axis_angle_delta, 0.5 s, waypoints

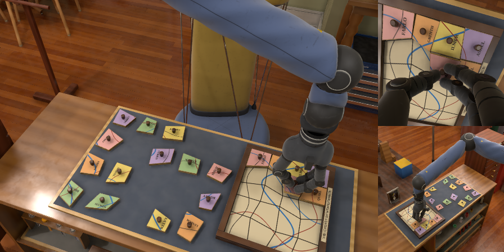R 814 87 864, 0 0 -100, 19 98 0, 1, tips 0 -12 175, 15 14 178, -15 8 175. Base. Camera 1330 -194 1646, -68 1 -74, 1 100 0

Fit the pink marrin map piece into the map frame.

position: -0.1 -0.1 -1.0; rotation: 0.10 0.07 0.99 1.1; gripper: 0.0; thumb: 0.0 0.4 -0.2; index: 0.0 -0.8 -0.3; middle: 0.0 0.1 0.0
base: 0.0 0.0 0.0
